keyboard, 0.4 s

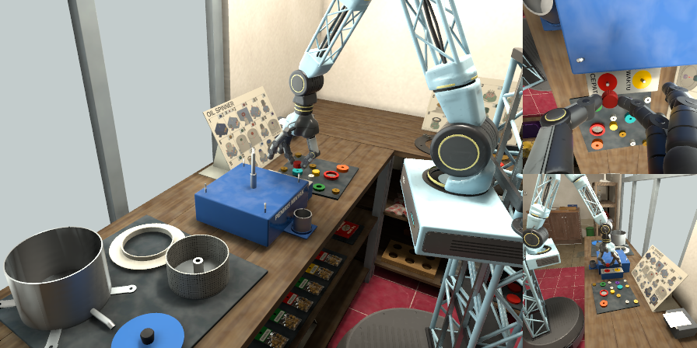R 133 608 1269, -4 100 3, -78 -5 62, 24, tips 0 -25 175, 30 96 176, 0 23 178, -30 95 176. Base. Camera 755, 1 46 89, 100 -1 0

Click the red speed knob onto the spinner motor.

> a4 r2 s9 e1 x15
